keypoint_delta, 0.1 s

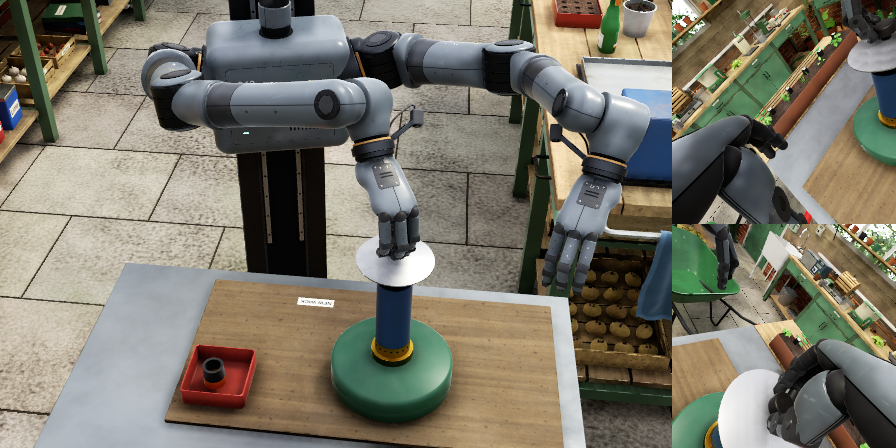R 85 830 1032, 0 100 -1, 33 -1 -94, 19, tips 17 28 123, 25 64 125, 6 64 125, -13 57 121. L 343 845 1004, -1 100 1, 48 0 88, 90, tips 17 6 124, 28 -100 125, 6 -100 124, -17 -100 121. Base. Camera 1143, -1 61 79, 100 1 0

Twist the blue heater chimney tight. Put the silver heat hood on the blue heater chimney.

R499500501507501483498500511t503518494i499488497m500494498r500500500 L500500500502499505497499497t500500500i500500500m500500500r500500500 B500500500
